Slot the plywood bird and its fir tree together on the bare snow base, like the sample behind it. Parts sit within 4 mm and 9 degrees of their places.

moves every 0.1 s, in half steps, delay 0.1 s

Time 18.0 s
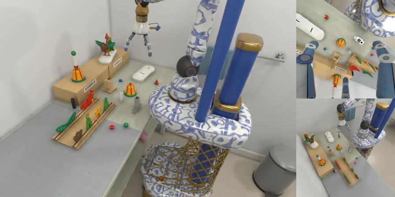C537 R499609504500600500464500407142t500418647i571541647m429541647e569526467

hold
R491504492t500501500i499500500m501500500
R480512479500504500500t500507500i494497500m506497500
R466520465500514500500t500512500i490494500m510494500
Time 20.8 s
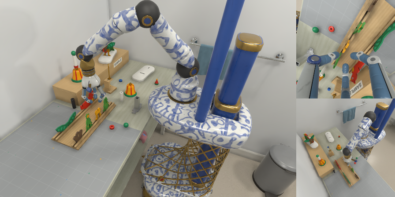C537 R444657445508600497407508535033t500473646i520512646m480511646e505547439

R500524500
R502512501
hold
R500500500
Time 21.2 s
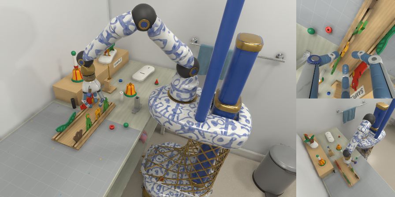C537 R444663445508600497407508536037t500473646i523513646m477513646e502550438

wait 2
R500508500t500504500i496498500m504498500
R502520501
R504536501t500504500i496498500
R506548499499502502500t500504500i496498500m504498500
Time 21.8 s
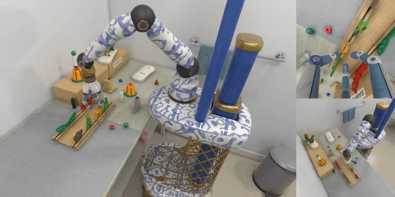C537 R444666445508600497407508536031t500476646i520512646m480512646e501551438

R503548499t500504500i496498500m504498500
R502540501t500504500i496498500m504498500
R502528501t500504500i496498500m504498500
R500518500t500504500i496498500m504498500
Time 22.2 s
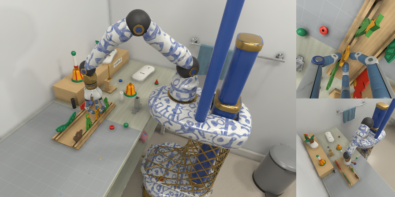C537 R445675445507600497407508537022t500481646i516509646m484509646e497555438

R500508500t500504500i496497500m504498500
Rt500504500i496497500m504497500
Rt500504500i496497500m504497500
Rt500504500i496498500m504497500
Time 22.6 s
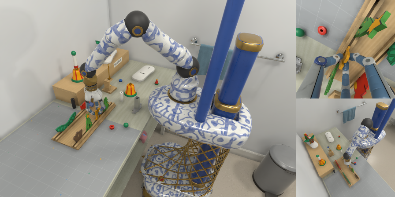C537 R445677445507600497407508537013t500485646i512507647m488507647e496557438

Rt500499500i495497500m505497500
Rt500499500i500500499m505497500
R500498500i501500499m505497499
R500488500t500503499i498498499m502499499
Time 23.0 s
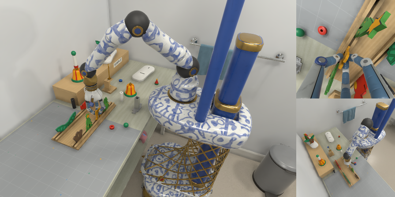C537 R445677445507600497407508537007t500484647i509505647m492505647e496557438

R500472500t500506497i493496497m505496496
R502446501500496500500t500509496i489493495m509494494
R503424507500492500500t500510496i489493494m510493493
R509408518501484498500t500509496e545456508
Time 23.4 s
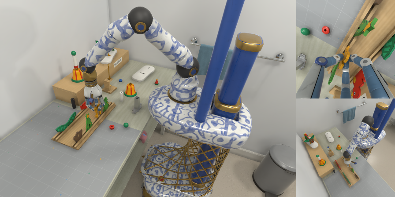C537 R445668445507600497407507535003t500486646i506504646m494504646e499553439

R515404532501476498500i490494494e548454515
R523410549500472500500
R530422566501470498500
R537440581501470498500
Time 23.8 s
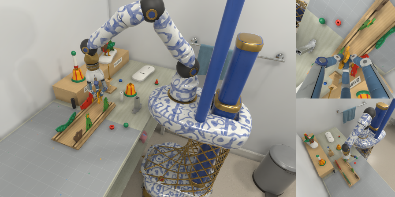C537 R448649453507600498402507518003t500486646i506504646m494504646e510543443

R541458590501470498500
R545474595501470498500
R545488598501468498500
R547498599501468498500
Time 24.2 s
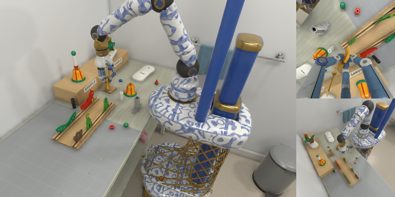C537 R456641470507600500400507499003t500486646i506504646m494504646e518536452

R547504599501470498500
R547508599501470498500
R547512599501470498500
R545512598501470498500
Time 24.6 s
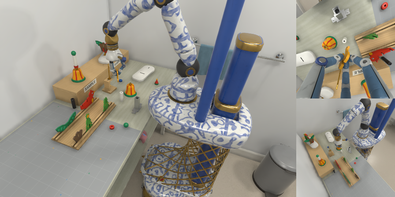C537 R467642494507600501404507473003t500486646i506504646m494504646e521534461

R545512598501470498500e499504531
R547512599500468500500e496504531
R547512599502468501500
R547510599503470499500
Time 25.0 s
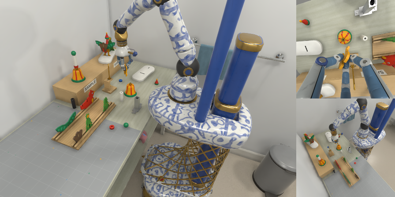C537 R477645515507600503412507452003t500486646i506504646m494504646e521535468

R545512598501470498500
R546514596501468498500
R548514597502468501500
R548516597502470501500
